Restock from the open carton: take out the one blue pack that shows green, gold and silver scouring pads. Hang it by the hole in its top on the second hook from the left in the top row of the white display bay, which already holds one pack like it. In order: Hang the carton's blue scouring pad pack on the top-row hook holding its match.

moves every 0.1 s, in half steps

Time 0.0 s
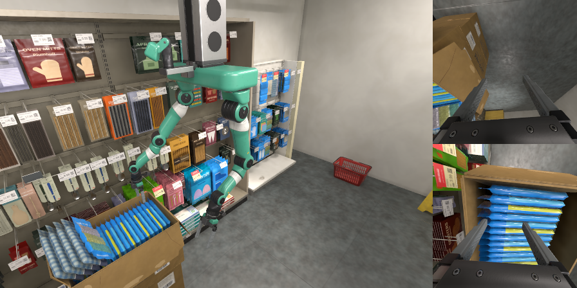C526 R371744542500600500568500427080e412640555 L478743453465588467568500426080e536652506

hold
L499498496498500501500
L493492482493502501500
L482478458483504504500
L467458423468506506500
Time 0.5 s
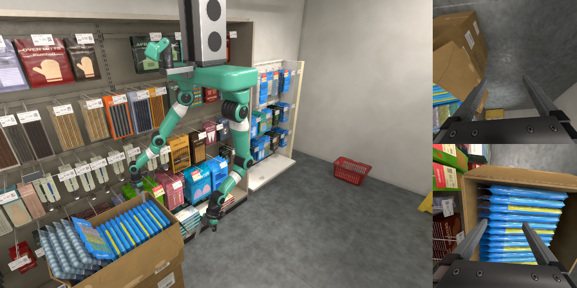C526 R371744542500600500568500427080e412640555 L477742451464587465567498426080e535653506

L453434388453510509500
L439404357437512513500
L429372333422518514500
L422336322408522513500
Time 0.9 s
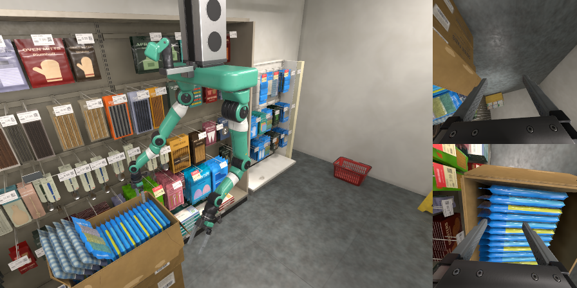C526 R371744542500600500568500427080e412640555 L469730431456571444563480425080e531653503

L418300320394528510500
L415268332383534506500
L415244357374540501500
L417234389369544495500
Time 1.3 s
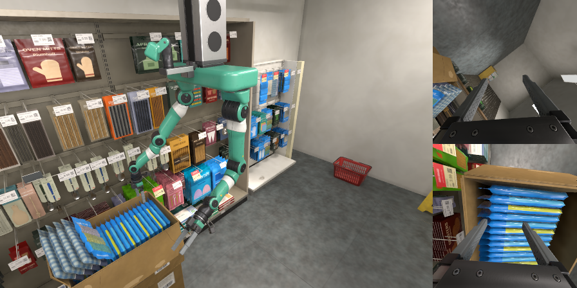C526 R371744542500600500568500427080e412640555 L455697404443528423553441439080e524654496

L419240428365550485500
L423264469366554474500
L427304505369558462500
L438356530376560452500
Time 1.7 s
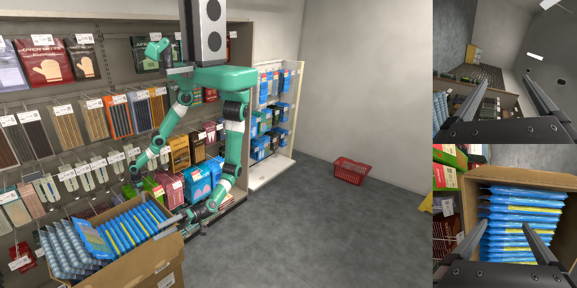C526 R371744542500600500568500427080e412640555 L443658395423484439532406484080e518654486

L455414542382562441500
L476472542396562432500
L505522536409560423500
L535558522425556417500
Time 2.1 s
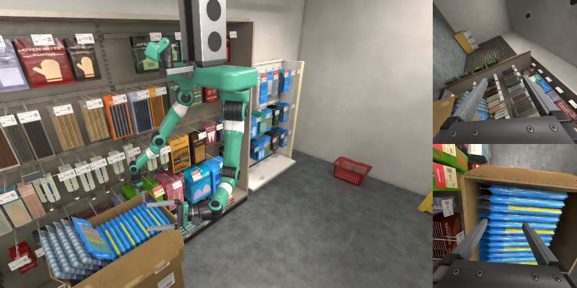C526 R371744542500600500568500427080e412640555 L437648401403490478501407537080e516651472

L566580509439550415500
L595590497453544416500
L616588490467538420500
L627580488480530425500
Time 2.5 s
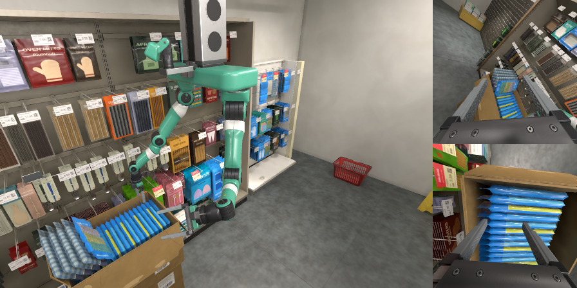C526 R371744542500600500568500427080e412640555 L449661402405531500477428565080e518647461

L629566486489524433500
L621550490496518440500
L607536492501514452500
L584524496501508462500
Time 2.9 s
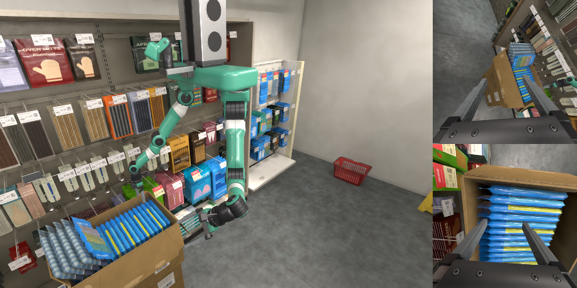C526 R371744542500600500568500427080e412640555 L469670401421561508462442572080e521643454

L558514497502506475500
L533508498
hold
hold
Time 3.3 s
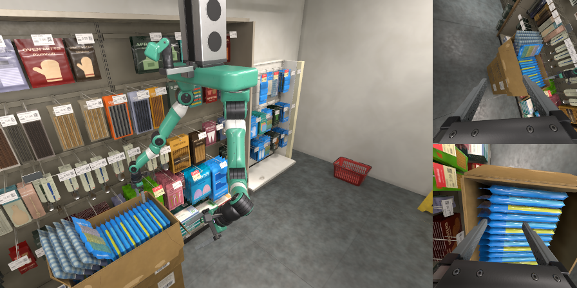C526 R371744542500600500568500427080e412640555 L476672400429569510458446573080e522641451

hold
hold
B501501496
B504504487
B508508474
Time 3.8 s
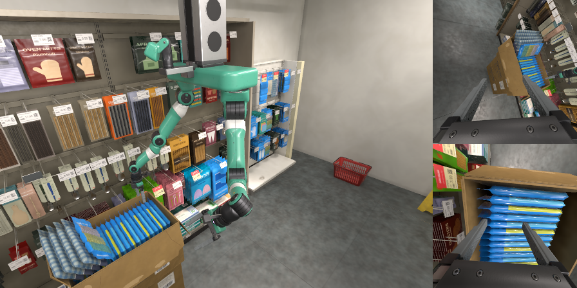C526 R371744543500600500567500426080e412640555 L475672400429569511459446573080e521641450

L500498500 B512512460
B515515448
B518517438
B521519430
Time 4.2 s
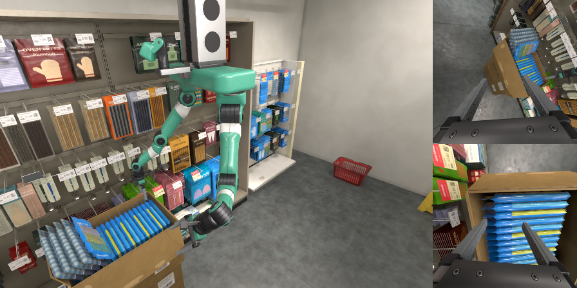C526 R373744550500600500556500417080e416640557 L457672395431569521469446578080e510641439

B524521423
B525523418
B526524416
B526523416
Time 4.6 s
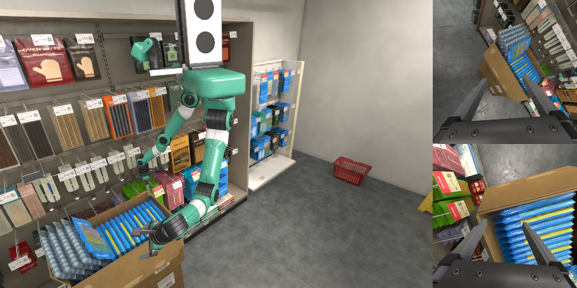C526 R378744563500600500537500407080e422640560 L426672392437569536487446583080e487641423

B525522419
B523521423
B521520429
L500500500 B519518437
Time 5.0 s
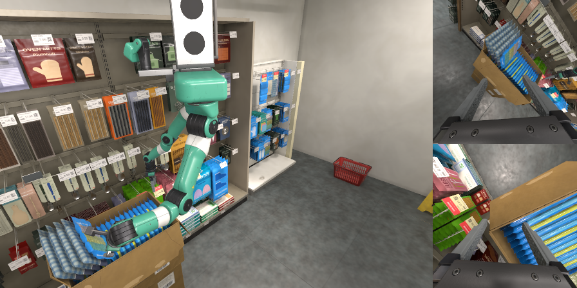C526 R386744573500600500516500401080e428640561 L396672396447569548505446584080e462641414

B516515447
B512511459
B508508472
B504504485
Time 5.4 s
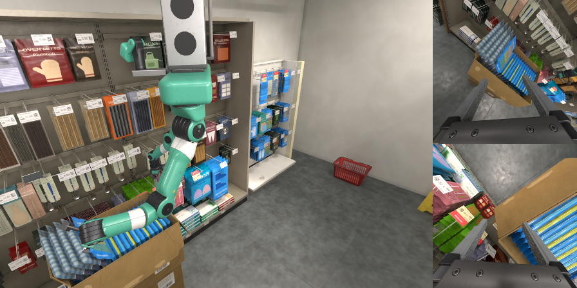C526 R391744578500600500503500400080e431640561 L379672402453569555515446582080e447641411

B503502492
B506503487
B513506474
B521509459
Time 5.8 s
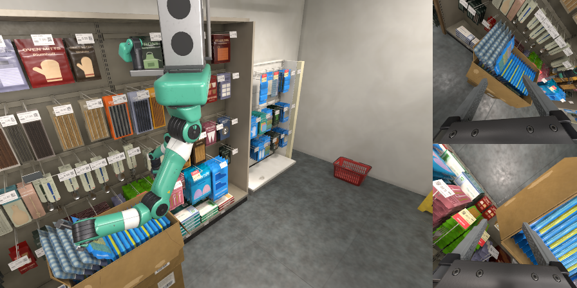C526 R393744580500600500499500400080e432640561 L373672404455569556519446582080e442641410

B528511446
B533513435
B537514427
B540514421
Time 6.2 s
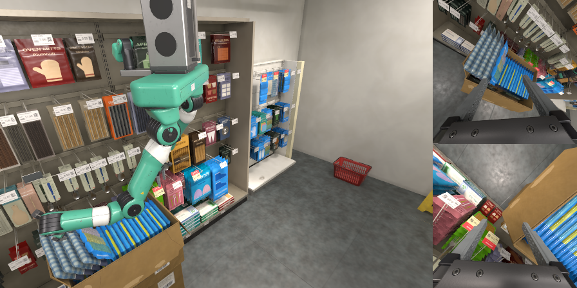C526 R396744588500600500482500402080e431640562 L347672418465569563532446577080e416641412

B541515419
B541515418
B540515421
B538514426
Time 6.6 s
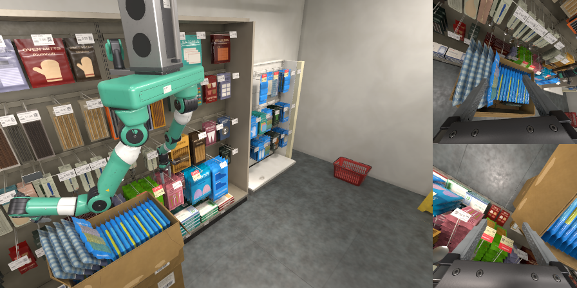C526 R403744597500600500461500408080e432640564 L317672443481569569549446568080e383641421

B533512434
B528510444
B522508456
B515507470
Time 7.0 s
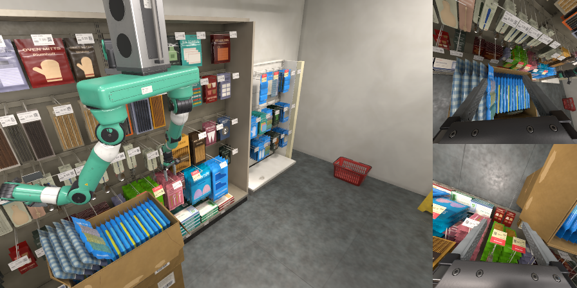C526 R409744603500600500446500416080e432640566 L299672465492569572559446559080e360641433

B508504484
hold
hold
hold
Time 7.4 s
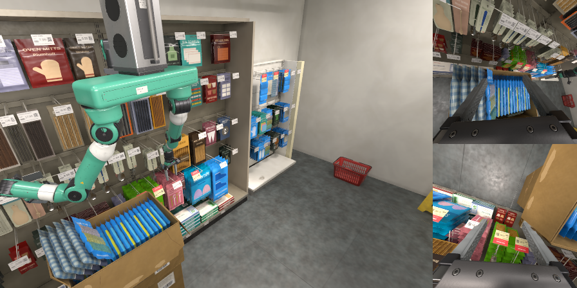C526 R411744604500600500444500417080e432640566 L297672468494569572561446558080e357641435

hold
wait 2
R500508500e500508500 L500508500e500508500
R500518500e500518500 L500518500e500518500
R500534500e500534500 L500534500e500534500
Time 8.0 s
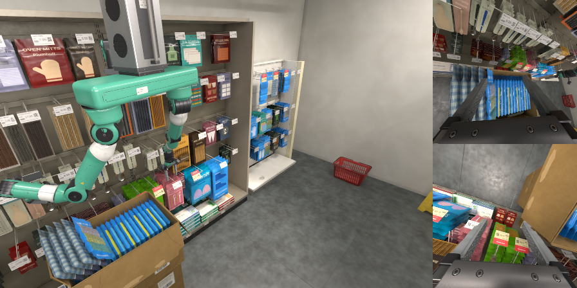C526 R411745603500600500444500417080e432641566 L297673468494569572561446558080e357642435

R500548500e495538510 L500548500e500546500
R500564500e484528527 L500562500e501554502
R500570500e484534527 L500568500e503560500
R500570500e490544519 L500568500e503562500
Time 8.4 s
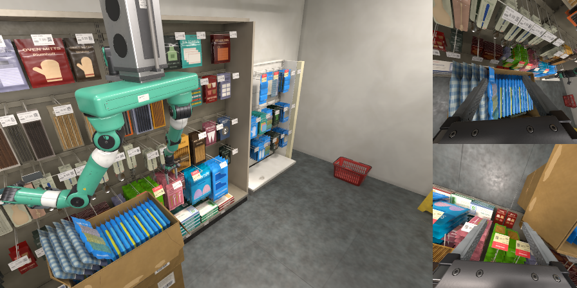C526 R411754603500600500444500417080e431646569 L297682468494569572561446558080e357650435

R498568501e497556505 L500568500e501562502
R498564501e498560501 L500564500e500562500
R500566503e500562500 L500564500e500562500
R498564501e500562500 L500562500e500562500
